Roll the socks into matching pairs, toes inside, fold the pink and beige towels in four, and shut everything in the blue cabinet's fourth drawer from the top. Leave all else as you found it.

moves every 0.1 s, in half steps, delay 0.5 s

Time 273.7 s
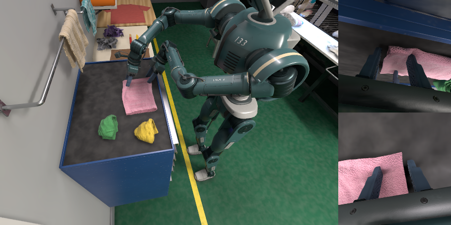C552 R448667432465592482478510597046e505607506 L476667440446581479524491403046e525619379

hold
hold
L498502500
hold
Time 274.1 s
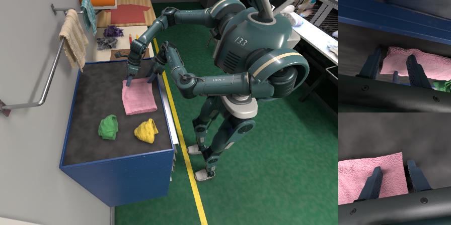C552 R448667432465592482478510597046e505607506 L476667440446581479524491403046e525620379

hold
R500504498502500500494 L498504498500500498494
R501506496502500498489 L499504496502500498490
R501506496 L499504494
R500506500500500500493 L501504494500500500490
R500506498 L499504494498498500500
R500506498500500500496 L499504496
R498506498498498498500 L501504496498498498500
R498506498498498498495 L499504494498498498493
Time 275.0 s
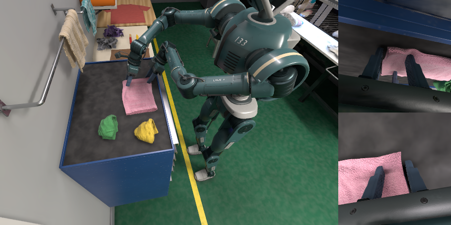C552 R448667431465592482478510597035e504607505 L475667440446581479524491403037e525620379

R501506496498500500500 L499504494496498499500
R501506496498500500495 L501504494496498499496
R501506496496498499500 L501504494
R499506496496498499495 L501504494496498497494
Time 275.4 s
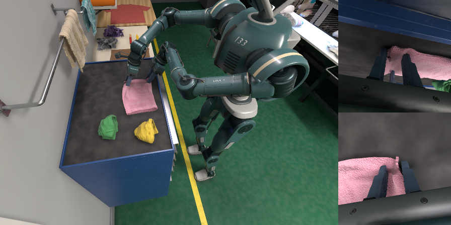C552 R448667430465592482477511597025e504607505 L476667439446581478525491404027e525620378

R499506496496498499500 L500504492496496497500
R499506496496498497493 L499504494496496497494
R499506496494498497493 L501504494496496499494
R501506496494498499494 L501504494496496499500e498492502
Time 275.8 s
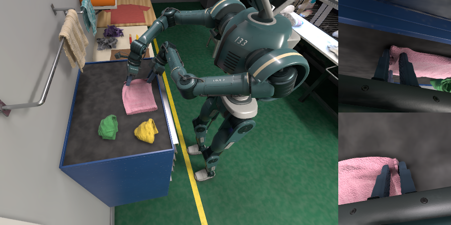C552 R448667429466592479477513596017e505607505 L476667438447581475526488404017e525620379

R500506498498500500494 Le496490499
R500506498500500500495
R500506498500500500495
hold
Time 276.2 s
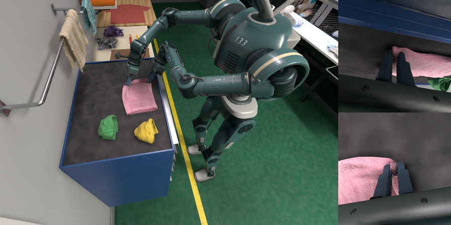C552 R448667429467591476475516596012e505607506 L476667437448581473528486405009e525619379

hold
R501496496502500498500 L499492494502502498500
R501484494506502499500 L500482490504504499500
R500476490506502501500 L500476490504504501500
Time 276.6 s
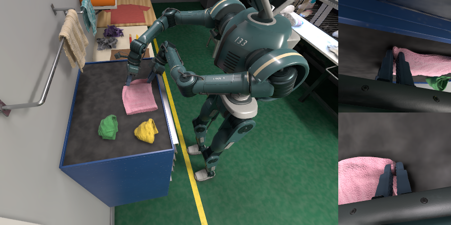C552 R449667428468591473474519595008e505608507 L476667436448580470530484406007e524618380

R500474490506502501500 L502474490504504501500
R502476488506502501500 L504476491504504501500
R503478486508502502500 L502478488504504501500
R502478488508504502500 L502480488506504499500
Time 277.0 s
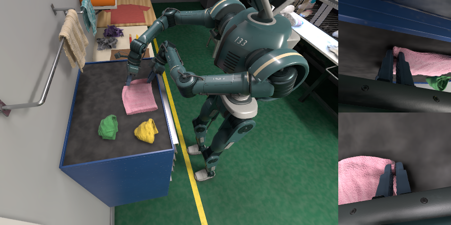C552 R449666428468591474475518595006e505608506 L476666435448581472529485405007e524618379

R503480486508504500500 L503480486508504500500
R503480484508504502500 L503480484508504502500
R501482484508504502500 L503482484506504501500
R503482482508502502500 L503482482506504501500
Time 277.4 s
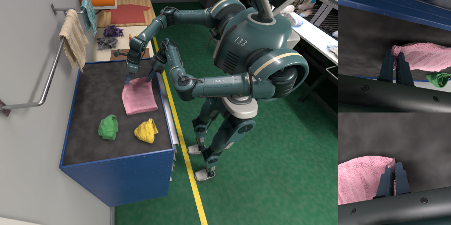C552 R449661425467592479476513596006e503605504 L477661433447581476526488404007e522617373

R504482480508502502500 L502482480506506501500
R504484478508504502500 L504484480508506502500
R504486478508504502500 L504486480508504502500
R502492488 L502492488504502501500
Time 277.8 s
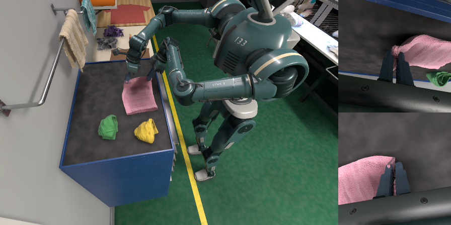C552 R450656422465593485479507597006e501603499 L477656430446582482523494403007e521616367

R501498496
hold
hold
R502494490504502501500 L502494490504502501500
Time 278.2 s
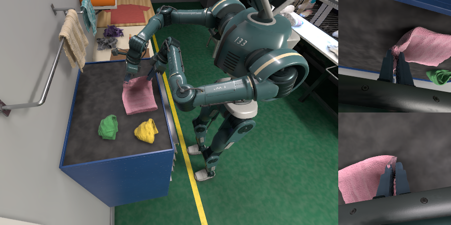C552 R450653418464593492481501598006e498601494 L478652426445582488519499402007e520616359

R504488480508504502500 L506490481508506502500e499496463
R505488474510504502500 L505490476510506502500
R505490476510504502500 L504490478507506503500
R504492480510504502500 L504492478508506502500
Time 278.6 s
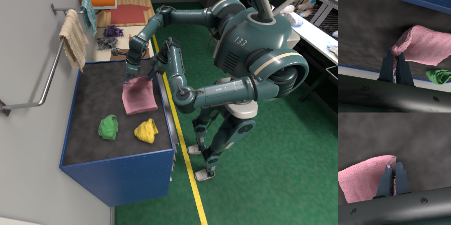C552 R451652417463593493481500598006e497600491 L478652425444582489518500402007e520617357

R504494480510504502500 L504494478508506502500
R505496476510504502500 L504496478508506502500
R505496476510504502500 L504498478508506502500
R504498478510504502500 L504498478510506502500
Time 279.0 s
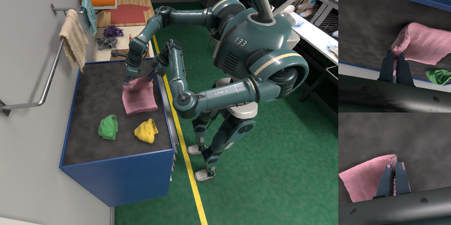C552 R451650413462593499484494598006e496599486 L479650421443582496515505401007e520616351

R504500478508504502500 L504500478510506502500
R504502478508504502500 L504502478508506502500
R504506478510504502500 L504506480508506502500
R504508478510504502500 L504508478508506502500
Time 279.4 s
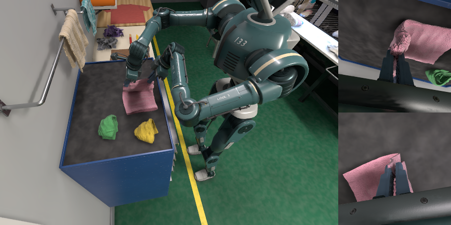C552 R452649408461592507487487598006e494597478 L480648416442581503510511401007e522617342

R504510478510504502500 L504510478508506502500
R504512480510504502500 L504510480510506502500
R504514480510502502500 L504512480510506502500e522504461
R504514480508502502500 L504514478508506502500
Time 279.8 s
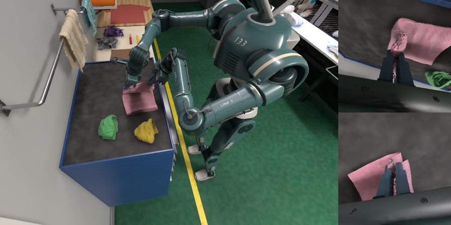C552 R453649403460591514490480598006e494596470 L481649412441580511506517402007e525619334

R504514480508504502500 L504514480508506502500
R504514480510504502500 L504514480508506502500
R504514480510504502500 L504512480508506502500
R503514482508504502500 L503512482508504502500
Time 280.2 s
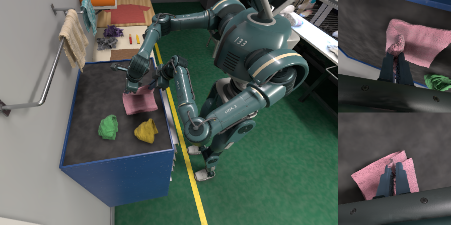C552 R454651399460589522493473596006e494597461 L482651407441578519501524403007e529622326

R503514482506502501500 L503516482506504501500
R503516482506502501500 L503516482506504501500
R503516484508502502500 L503518482506504501500
R503518484508502502500 L503518484506504501500
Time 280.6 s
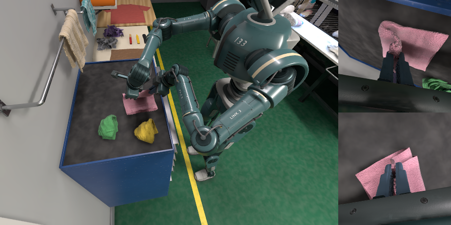C552 R455654394459586529496466594006e496598452 L483654403441576526496529404006e535623318

R503518484506504501500 L503518486506504501500
R502510490 L502510490504504501500
hold
hold
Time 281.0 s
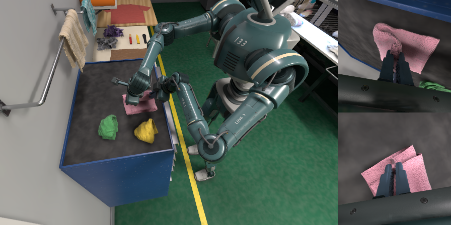C552 R456657390459584535498461592006e498600444 L484657399441575531493534406006e540625312

hold
hold
R503504496502500500500 L500506498
R503508494 L501510496502500500500
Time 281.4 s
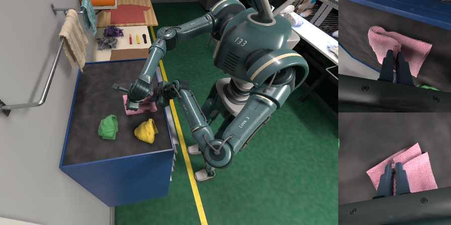C552 R456660388459583539500458591006e501602438 L484660396441573535490537408006e545626308

R501510494502500500500 L501510494
R501510494 L502510492
R502508492 L501510494
R501508494502500500500 L501508494502500500500
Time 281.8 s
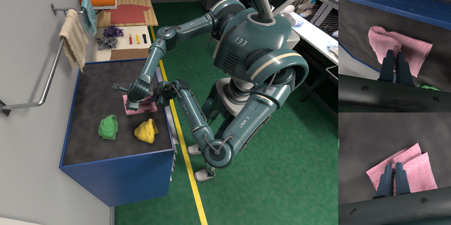C552 R456660388459583538500458591006e501602438 L484660396442573535490537408006e545626307

L501506496
R500502498
hold
hold
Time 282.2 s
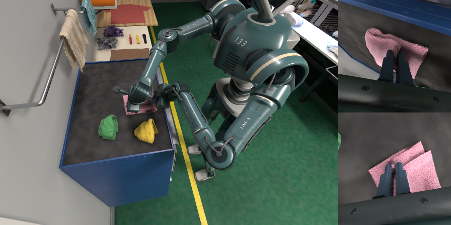C552 R457662387459582540500457590006e502603435 L484662395441573536490538408006e547627306

R500500500500500500515 L500500500500500500516
hold
hold
hold
hold
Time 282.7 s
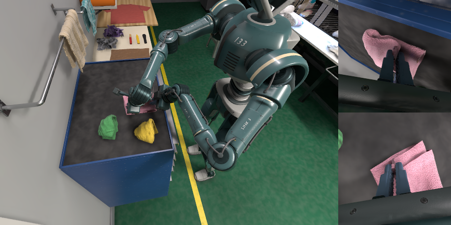C552 R457663386459582540500456590007e503603434 L484663394441572536490539408006e548627306

hold
hold
R502498488496500501500 L504498491498500500500
R504498478494500501500 L508498479496498499500e507486487
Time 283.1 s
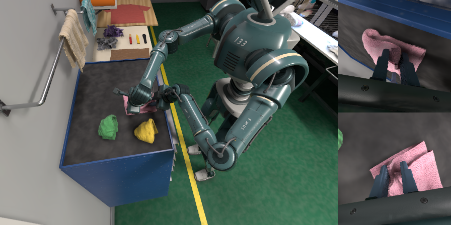C552 R457663386459582540500456590022e503603434 L484663394441572536490538408022e548627306

R505496473492498498500 L507496473494496499500
R505498473492498498500 L506496471492496498500
R506496471490496498500 L505496473490494498500
R506496471488494498500 L504496470490492498500
R503494476488494498500 L503494474488492498500
R502492480486496497500 L504492480488492498500
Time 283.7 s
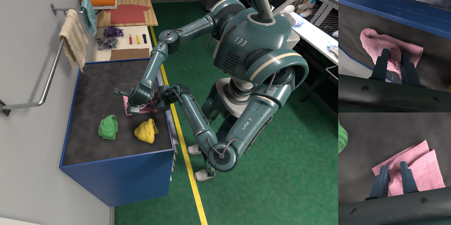C552 R457663384459583538500458591022e504603433 L485663392441573535491537408022e549626304

R501486486486496499500 L502486488488492498500
R502480488486494499500 L500480490488492498500
R502474490484494497500 L502474490486492497500
R502472492486494497500 L502472492486490497500
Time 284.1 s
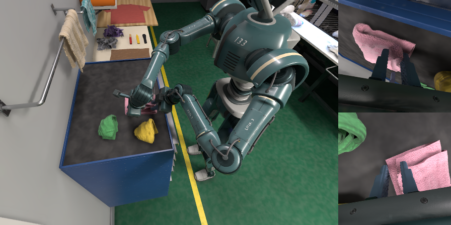C552 R459662377459586531497465594022e505603431 L486662386441576528496531405022e550624302

R499474494486494497500 L501472494488492498500
R499476496488494498500 L501474496490492498500
R500476498490496498500 L500476498492494498500
R500476500492498498500 L500476500492496498500
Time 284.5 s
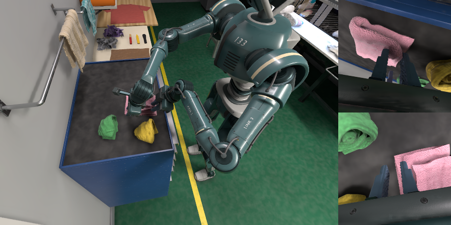C552 R459659374459589520493475596022e503601434 L487659382441579517502523403022e547622303

R500474500492498498500 L500476500492496498500e479482512
R500474500492496498500 L498476500494494499500e479480514
R500476502492496498500 L500478502494494499500
R497476504492498498500 L500476502492496498500
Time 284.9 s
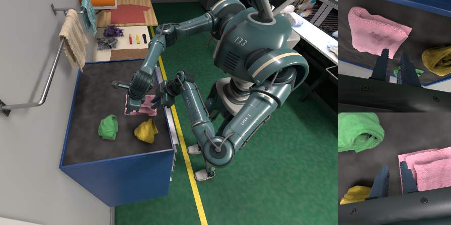C552 R459653372460591509488485598022e500599440 L487653381441581506509514401022e542619306

R499476504492496498500 L499474504492496498500
R499476506492496498500 L499474506494494499500
R499476506492498498500 L498476508494494499500
R498478508494498499500 L498478508494496499500
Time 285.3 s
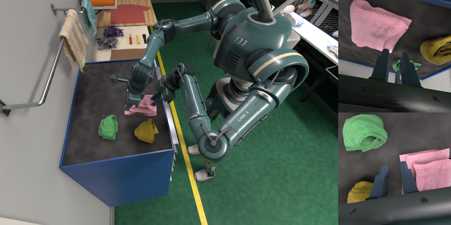C552 R459648372461592503486491599022e498597444 L487648381442581500512508401022e537616309

R499486504496498499500 L499488504496498499500
hold
L500500500
hold
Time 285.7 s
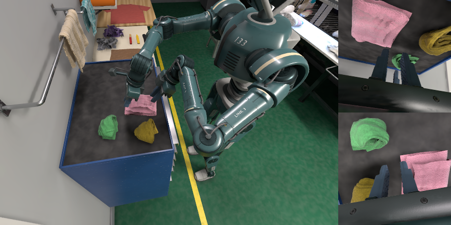C552 R459642373462592496483497598022e496595449 L487642382443582493516503401022e533613313

hold
hold
R486480530492508500533 L500480488491508502533
R472456560484514501500 L501460476483518505500
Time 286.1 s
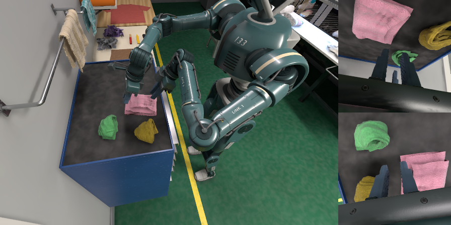C552 R459639374463593492482501598022e496594452 L486639383443582490518500402022e530611316

R465446573479518502500 L499452475481522504500
R468450569479518502500 L494454476481520504500
R469450565480518500500 L492454476482520507500
R470450561480518500500 L490454480482522507500
R470450559479518502500 L487456483480522506500e508460481
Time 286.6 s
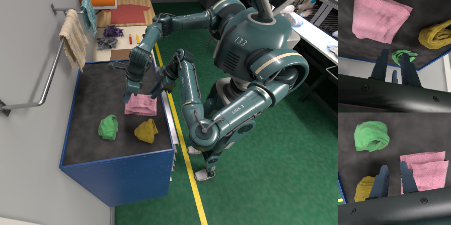C552 R458638376463592491484503599024e495594455 L486638382442581489516498401028e530610316

R471452557479518502500 L485456485480520506500
R471456554480516500500 L482456486481520504500
R472456550480516500500 L480456488483520505500
R472454548479518502500 L478456490482522507500
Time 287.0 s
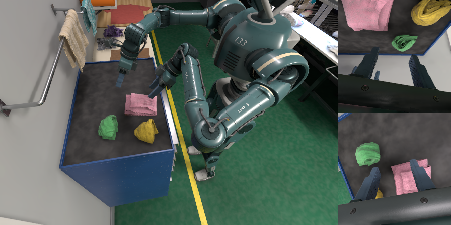C552 R451627391460590482497518598055e494592473 L485627376437577487501484401055e532602311

R475456544479518502500 L477458491482522507500
R476458540479518502500 L477458493480520506500
R474458538480518500500 L475458493480520506500
R475460534480518500500 L474460495480522506500
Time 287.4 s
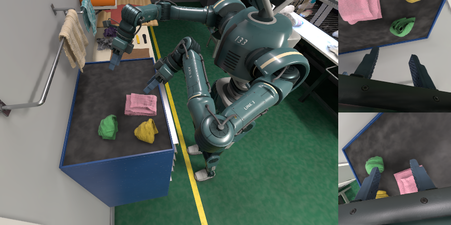C552 R444616404456586473510534594055e495591486 L482618373432572487486469406055e533594308

R478460530479518502500 L472458497480522506500
R479460526477520502500 L470458498480524508500
R479460524475522501500 L465460501480524508500
R479462524475522503500 L456460504478526508500
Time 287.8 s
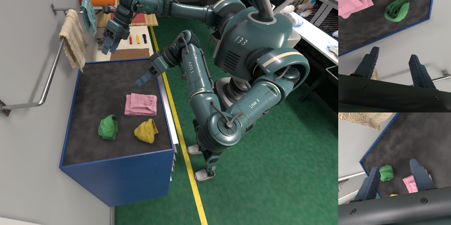C552 R439606414451580466521548585055e498590495 L477608371427567489473456415055e535589306

R481462525475520503500 L452460507476526508500e498472508
R479464524475520501500 L447460510478526508500
R479464522475522501500 L442460513478526508500
R482464519475522501500 L436462514478526508500
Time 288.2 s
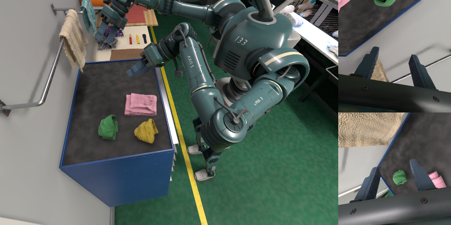C552 R434597420446574461532562572055e499590499 L471599370422561492462442428055e536584305

R482464517475522501500 L432462515478526508500
R483466515473522503500e504494511 L431462519478526508500
R483468515475522503500e504494511 L429462521478526508500
R486468511475520501500e500498502 L424462522478526508500
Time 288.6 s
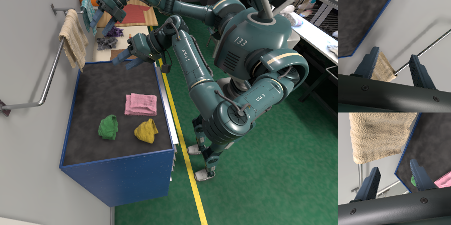C552 R429589426438565457542574553055e501591503 L460590371417556498453429448055e535579306

R486470508477518502500 L429466521478524508500
R491482502485512501500 L457480514487514506500
L485494505
hold
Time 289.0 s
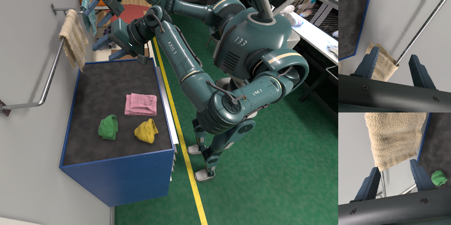C552 R425581429430556456548583530055e502590505 L446582375415552505449419470055e532575311

R500500500
hold
hold
B500499500
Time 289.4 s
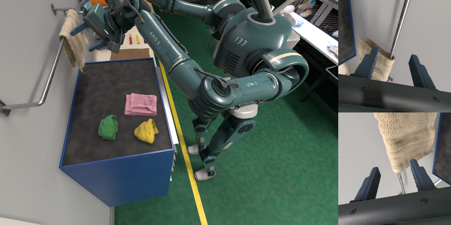C552 R422575431424549457549586510055e502590505 L432576379414549511450414491055e527572319

B500494500
B500488500
B500481500
B500475499
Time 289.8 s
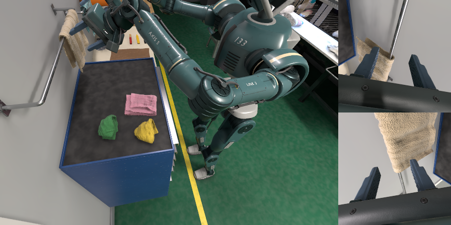C552 R422575431423548458549586510055e502590505 L432576379413549511450414491055e527572320

B500471499
B499469500
B499466500
B500466499
